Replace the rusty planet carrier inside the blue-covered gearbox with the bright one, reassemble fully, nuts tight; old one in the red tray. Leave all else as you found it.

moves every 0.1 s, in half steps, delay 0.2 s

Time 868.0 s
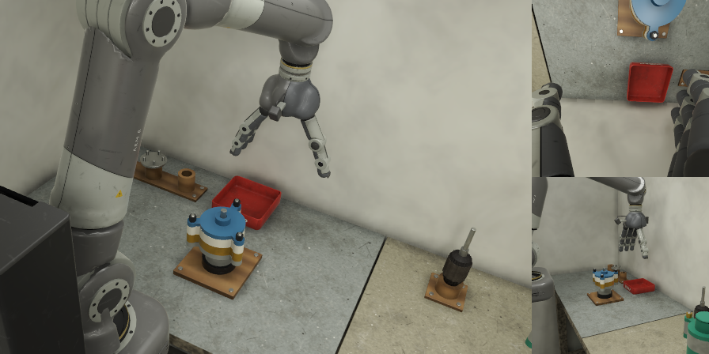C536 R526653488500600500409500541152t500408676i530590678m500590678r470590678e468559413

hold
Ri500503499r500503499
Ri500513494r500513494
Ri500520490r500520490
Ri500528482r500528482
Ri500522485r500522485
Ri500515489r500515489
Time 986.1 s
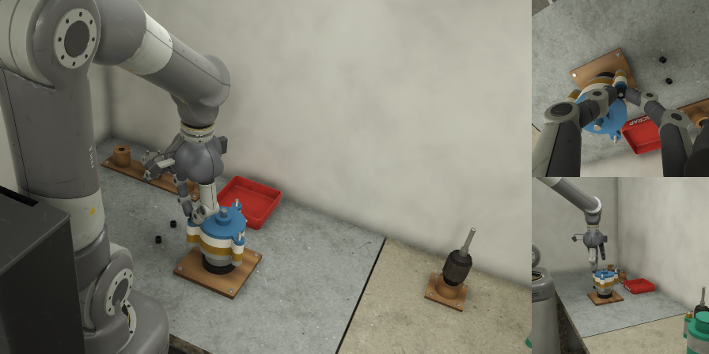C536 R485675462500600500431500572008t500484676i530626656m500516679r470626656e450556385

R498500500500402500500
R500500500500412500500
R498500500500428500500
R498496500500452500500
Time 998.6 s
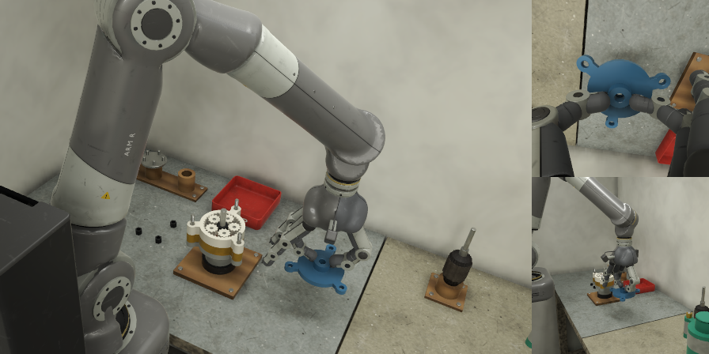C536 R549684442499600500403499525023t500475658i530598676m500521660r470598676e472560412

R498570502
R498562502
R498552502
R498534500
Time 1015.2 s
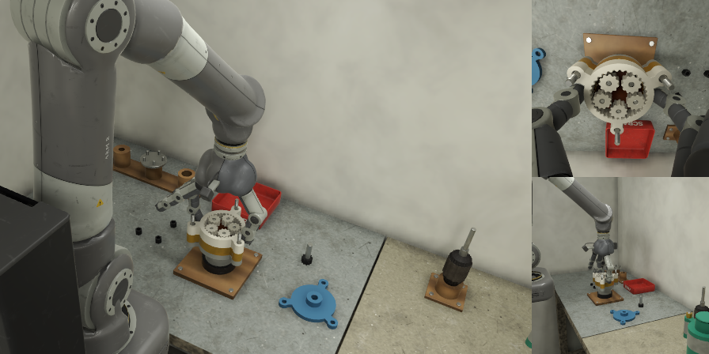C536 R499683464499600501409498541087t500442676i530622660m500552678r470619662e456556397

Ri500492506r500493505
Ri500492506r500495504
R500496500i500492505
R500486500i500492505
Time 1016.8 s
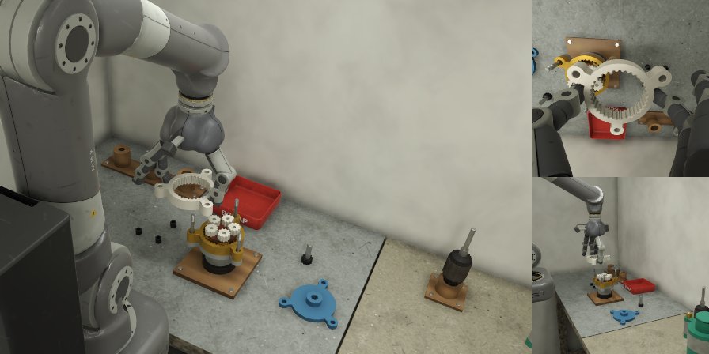C536 R479664468499600501409499541086t500442676i530599675m500551678r470597675e450556382

R382530523i500497501m500475496
R382530523
R382534521
R397546519
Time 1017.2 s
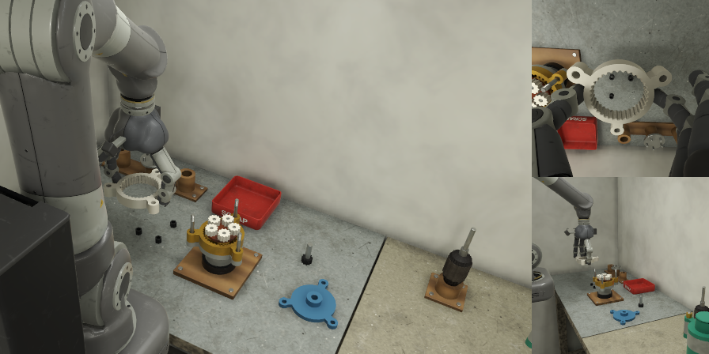C536 R453671473500600500409500541086t500442676i530596676m500552678r470595676e450556385

R415560518
R444572513
R469578506
R488578500
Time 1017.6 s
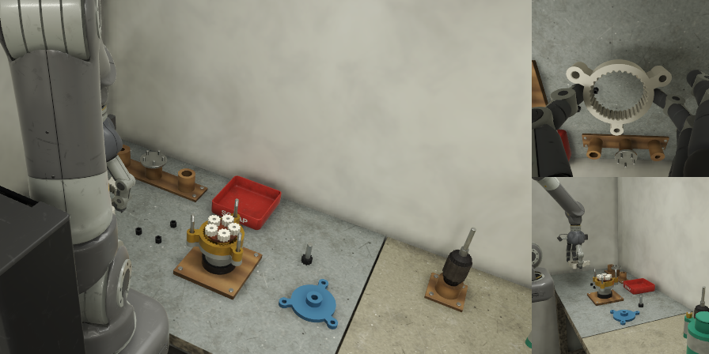C536 R433682477500600500409500541086t500442676i530594676m500551678r470595676e449556396

R498576500
R502568500
R502558500
R502540500
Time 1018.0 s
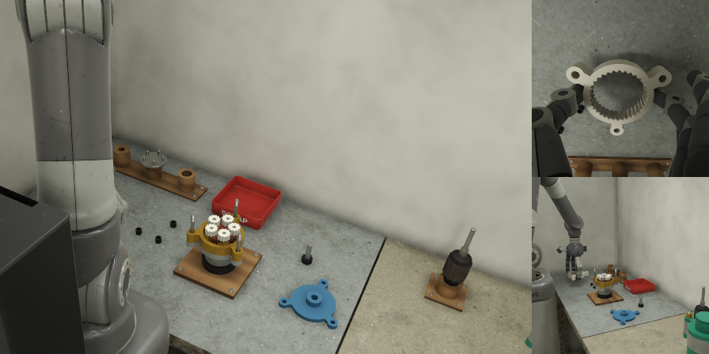C536 R430699477499600500409499541086t500442676i530594676m500551678r470595676e449558411

R500522500
R500508500
hold
hold
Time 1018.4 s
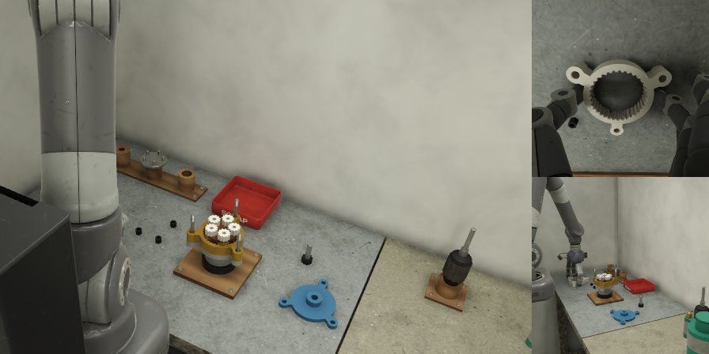C536 R430707477499600500409499541086t500442676i530594676m500551678r470595676e450560419

Rt500495500i500509495m500509500r500509495
hold
Ri500509495m500509500r500509495
Rt500497499i500509495m500509499r500509495
Rt500498499i500509495m500506500r500509495
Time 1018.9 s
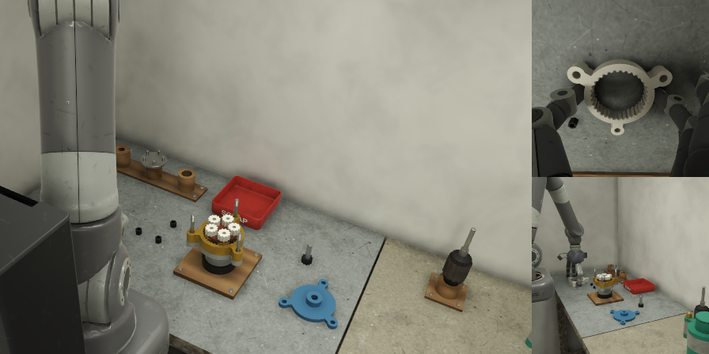C536 R430707477499600501409499541092t500440676i530600673m500556678r470600673e449560419

Rt500498499i500509495m500503500r500509495
Ri500509494r500509494
Ri500508494r500508494
Ri500508494r500508494
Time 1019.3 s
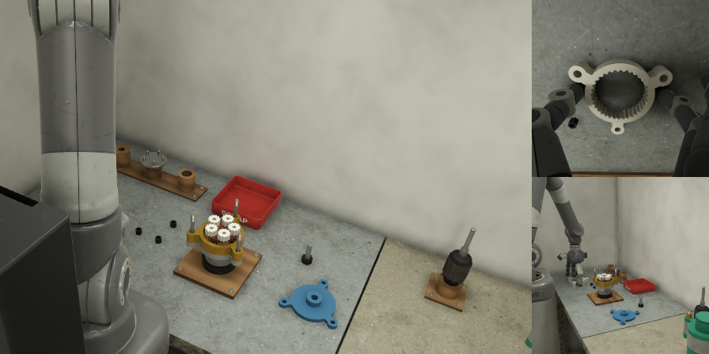C536 R430707477499600501409499541104t500437676i530610668m500564678r470611668e450560419

Ri500506495m500501500r500508494
Ri500504497r500507494
Ri500503498r500506495
R500498500t500503501i500505497m500496500r500501499
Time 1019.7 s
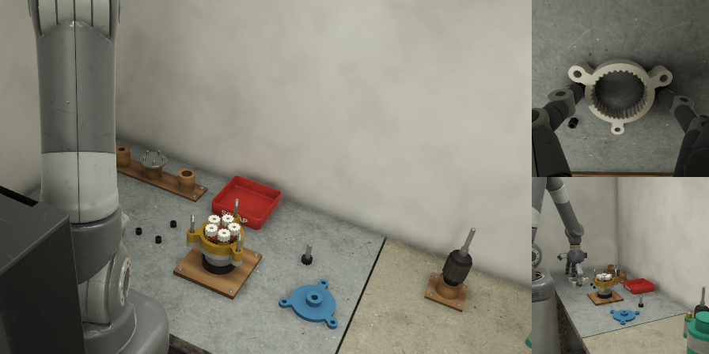C536 R430707477499600501409498541104t500437675i530619661m500564678r470621660e450560419

R500486500t500511501m500488500r500502498
R500470500m500488500
R500452498m500488500
R502438498500502500500t500505500m500488500
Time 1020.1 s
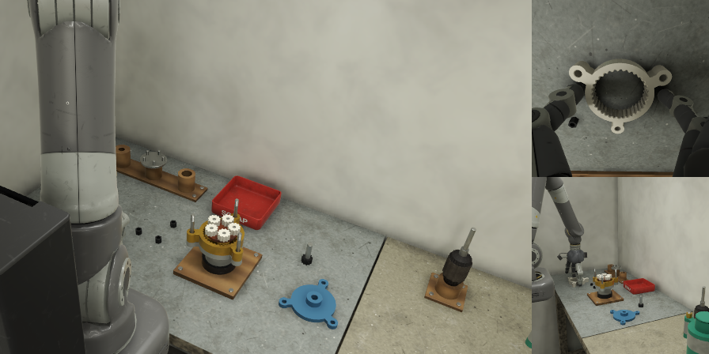C536 R430706478499600501409498541098t500439676i530625657m500561678r470623659e450559418

R510430497500506500500t500503500m500488500
R521428497500512502500t500504500m500488500
R545430492498524502500t500511500m500488500
R572436487498538500500t500512500m500490500
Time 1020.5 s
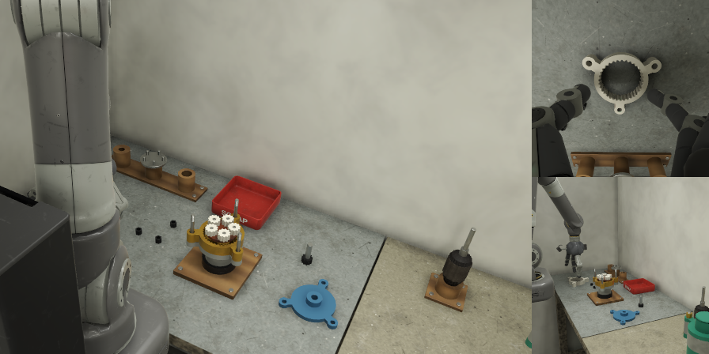C536 R431693477499600501410498543075t500447676i530625657m500546678r470622660e450557406

R595448480500550500500t500512500m500495500
R610460476500560500500m500499500
R618466477500564500500t500509498i500497502m500485496r500501499
R618466477500564500500t500503500i500499500m500498500r500503497
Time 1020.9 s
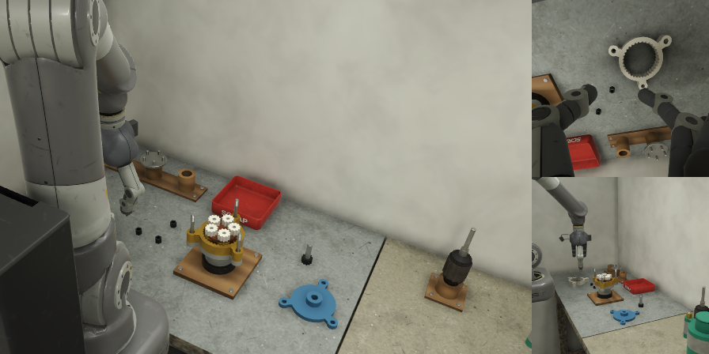C536 R445679474498600502424497565053t500458676i530625657m500534678r470622660e449556390

R618466475500562500500t500509498i500499501m500489497r500502498
R618468475500562498500t500502501i500502498m500506502r500505496
R616474478498562498500t500501500
R607484479498558498500r500504496
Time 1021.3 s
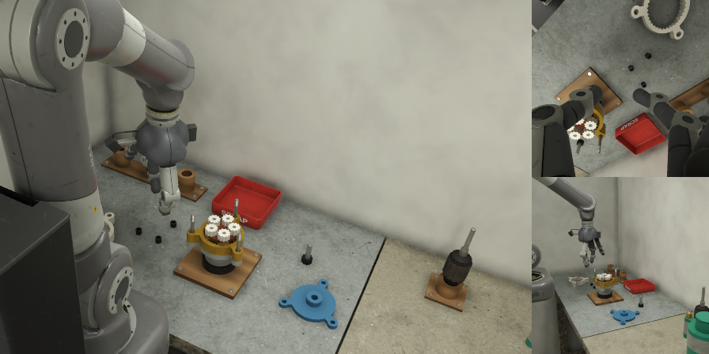C536 R471671469497600505463495593040t500464676i530623658m500528677r470621660e448556382

R583514482500546498500r500501499
R556540489500530498500
R531548496498516498500
R512538500
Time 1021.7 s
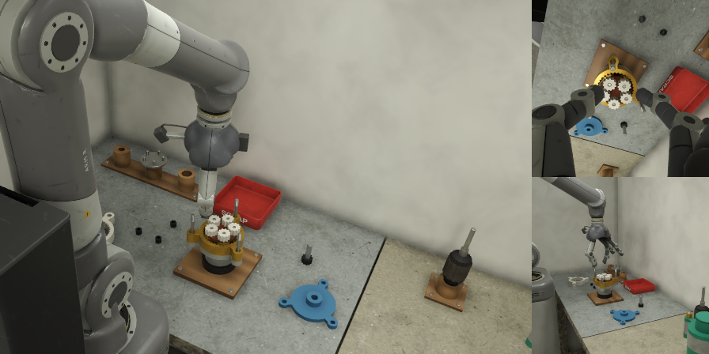C536 R493668464499600506504495600043t500466676i530624657m500532678r470625657e448556384

R502522498500500498500
hold
hold
hold
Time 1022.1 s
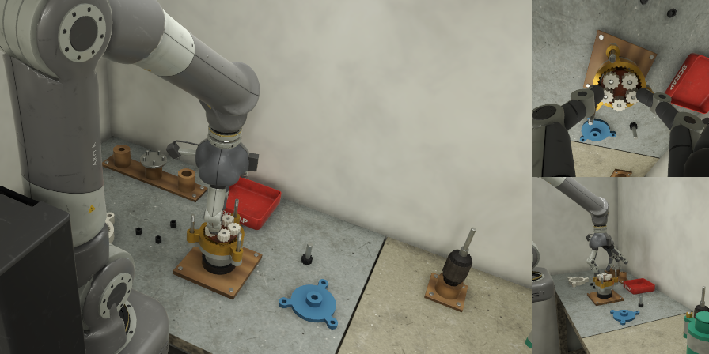C536 R497676464500600505511495599043t500465676i530625656m500532678r470625657e451556390

R500510500
R500520500
R500524500
R500524500
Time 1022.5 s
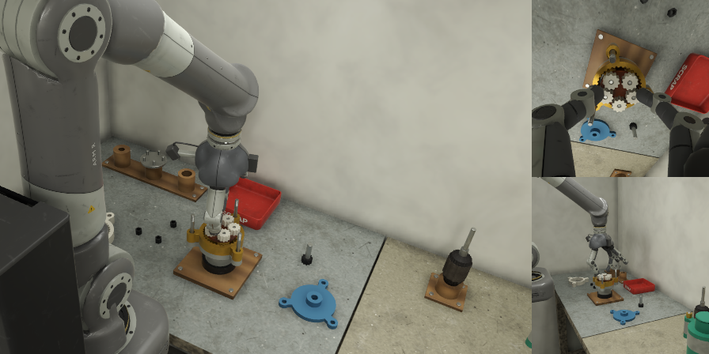C536 R497677464500600505511495599043t500465676i530625656m500532678r470625657e451556390

R500516500
hold
hold
Rm500498499
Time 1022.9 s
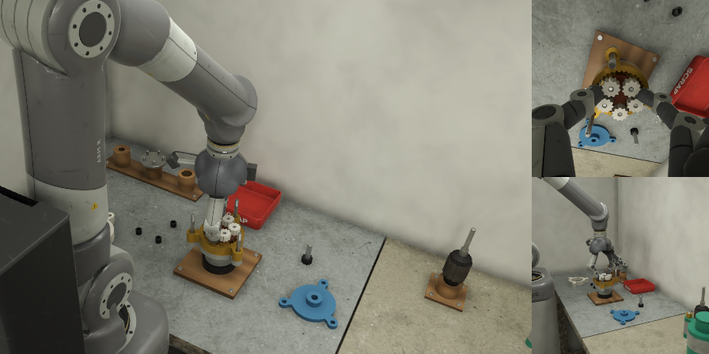C536 R497682464500600505511495599045t500465676i530625656m500533678r470625657e453556393

Rt500506499i500499501m500489497r500499501
Rt500520494i500497503m500468489r500495504
Rt500534487i500494505m500450476r500493506
Rt500537483i500492506m500447471r500493506
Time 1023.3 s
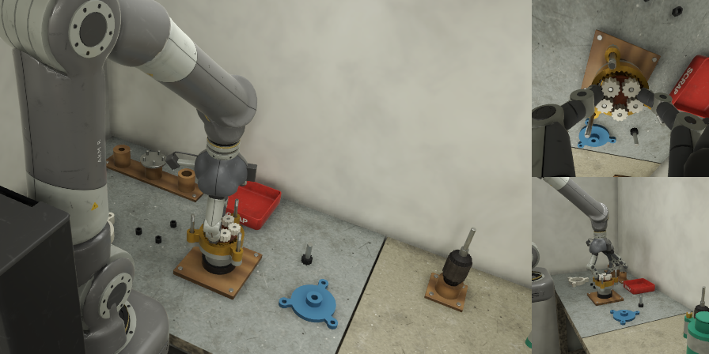C536 R497682464500600505511495599043t500466676i530624657m500532678r470624657e453556393

Rt500538483i500492506m500448471r500492506
Rt500537484i500492506m500448471r500492506
Ri500492505r500492506
Ri500492505r500492505
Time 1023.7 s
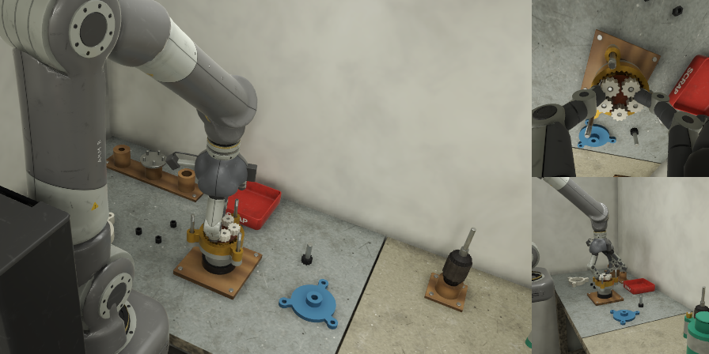C536 R497682464500600505511495599037t500469674i530617663m500529677r470617664e453556393

Ri500492505r500492505
R500498500i500493504
R500488500i500494504r500493504
R500476500i500494504
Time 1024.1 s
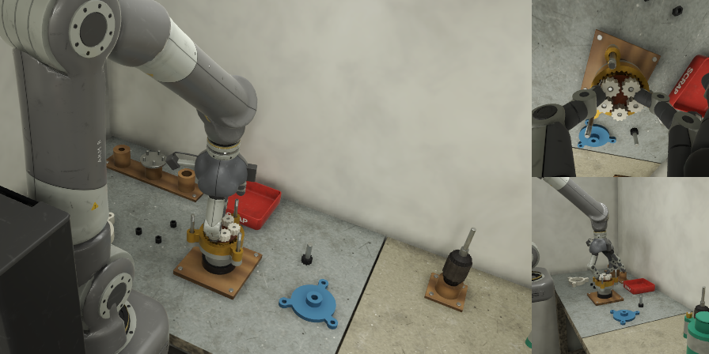C536 R497682464500600505511495599037t500469674i530608669m500529677r470607671e453556393

R500460500i500495503
R500446500i500493504r500497501
R501438504500498500500
R503438510500492500500i500495502r500497501
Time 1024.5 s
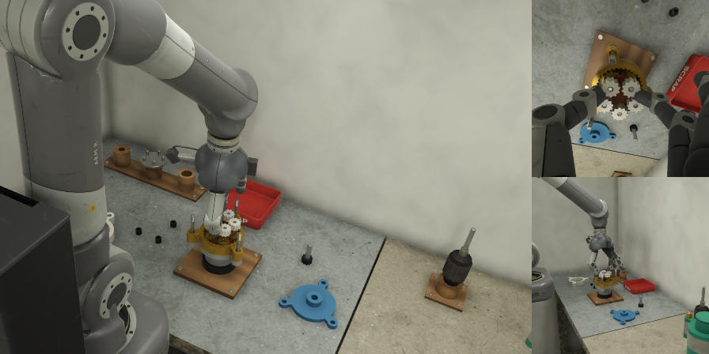C536 R497677464500600505511495599037t500469674i530601673m500529677r470600674e451556390

R507446527500480500500r500496501
R513460544500468500500
R520486567498454500500
R525508586498438500500
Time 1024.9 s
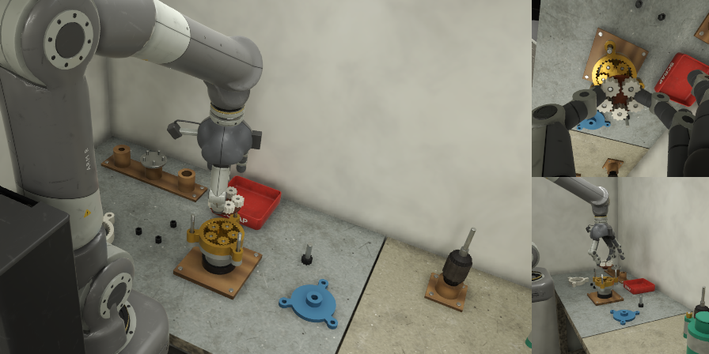C536 R498664467500600506503494600037t500469674i530594676m500529677r470597675e449556386

R529526602500426500500
R532534611502420500500
R533540609502420500500
R530546599502428500500
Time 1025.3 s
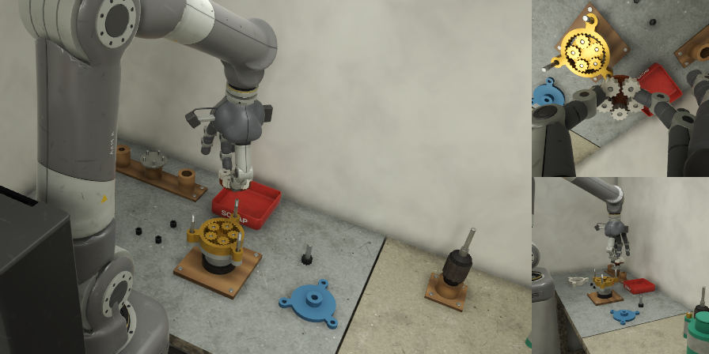C536 R503664485498600504460496591037t500469674i530594676m500529677r470594676e458557404

R521560573502446500500
R514572548504464499500
R507574525504480499500
R503566508
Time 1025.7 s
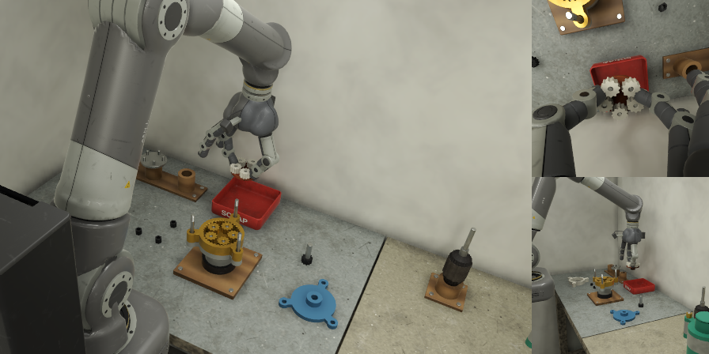C536 R509675506495600501419495558037t500469674i530594676m500529677r470595676e469564427

R500548500
R500528498
R500512498
R500502498
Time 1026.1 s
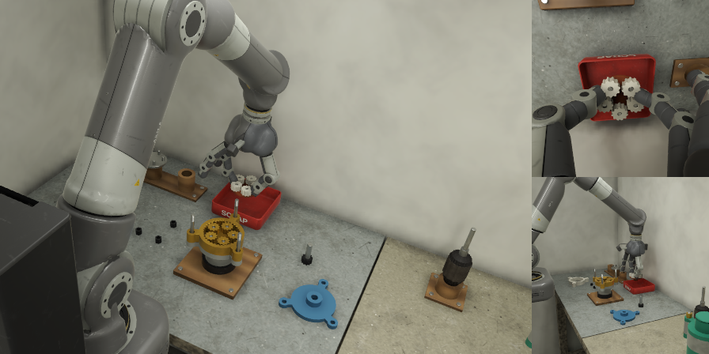C536 R510690509495600502414495551037t500469674i530594676m500529677r470595676e473568434

hold
hold
hold
R500510500
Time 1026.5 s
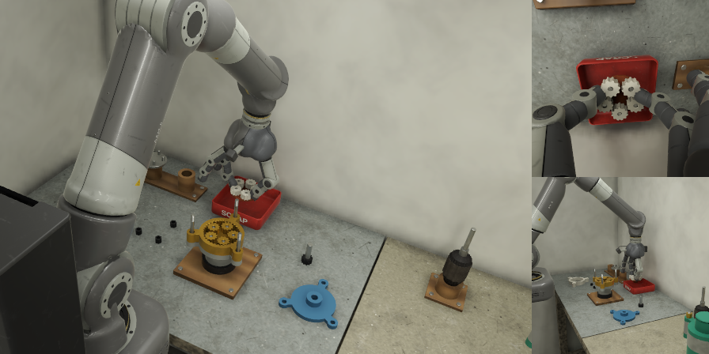C536 R510692509495600503414495551037t500469674i530594676m500529677r470595676e474568435

R500522500
R500530500
R500530500
R500528498e502508518
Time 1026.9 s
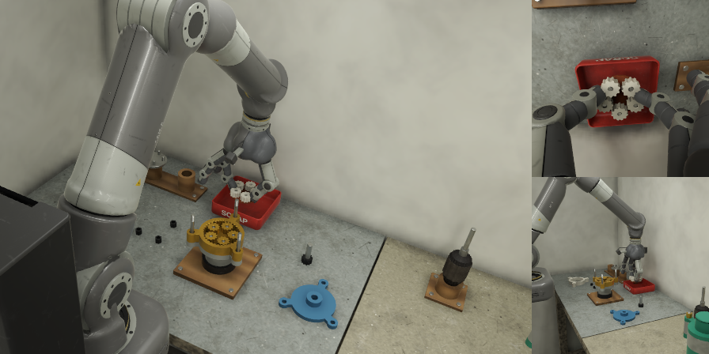C536 R510694509495600503414495551037t500469674i530594676m500529677r470595676e474569436

R500524498
R500514500
R500504500
hold
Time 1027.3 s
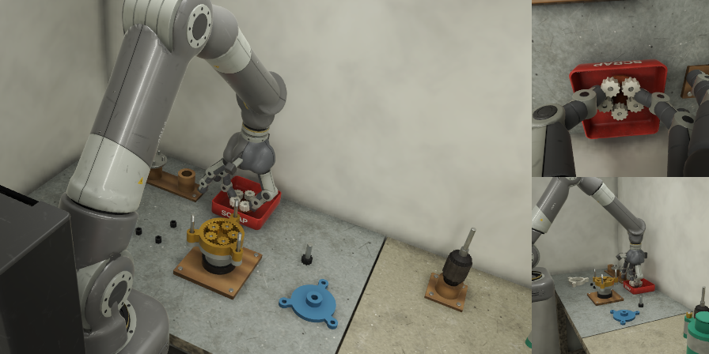C536 R510701509495600502414495551037t500469674i530594676m500529677r470595676e475571439

hold
Rt500528490m500458481
Rt500510498m500485496
Rt500499500m500501500
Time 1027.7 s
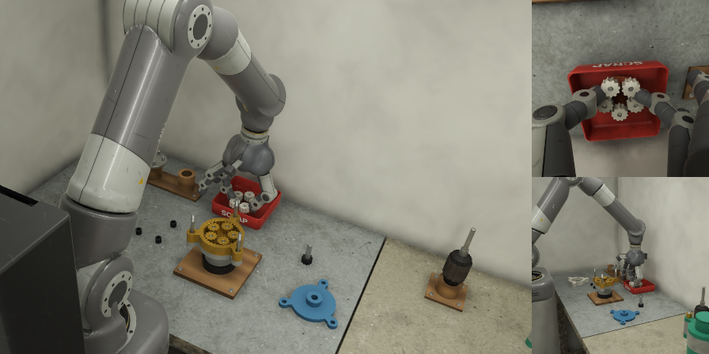C536 R510701509495600503414495551036t500469674i530594676m500529677r470595676e475571440

Rt500498500m500501500
Rt500497500m500502500
Rt500497500
Ri500502499m500502500r500502499
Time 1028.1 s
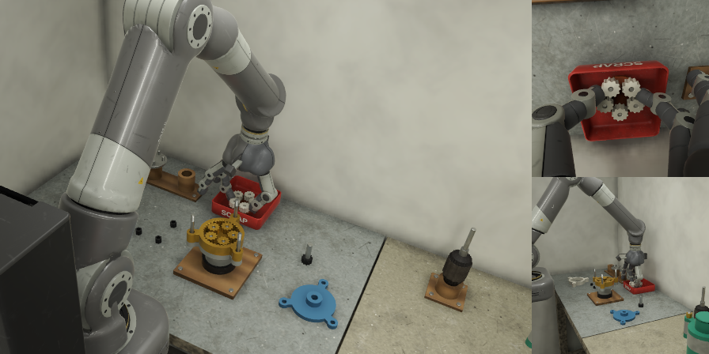C536 R510701509495600503414495551042t500467675i530594676m500532678r470595676e475571439

hold
hold
R502488500
R502474500i500510495r500510495
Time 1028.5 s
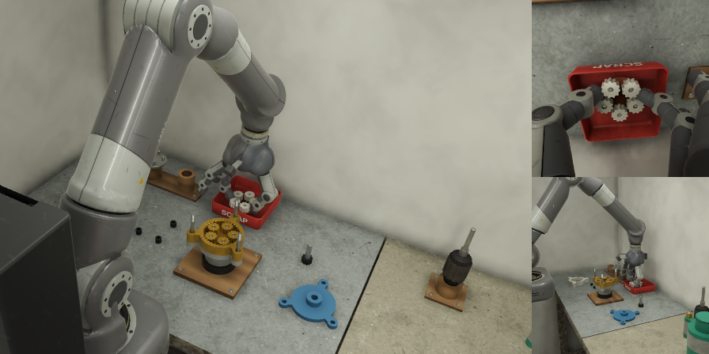C536 R510701509495600503414495551047t500464675i530595676m500534678r470596675e475571440

R500466500t500499501i500515492m500501500r500515492
R498470500i500521488r500521487
R500482500t500498501i500518488r500515490
Ri500514490m500501500r500511492
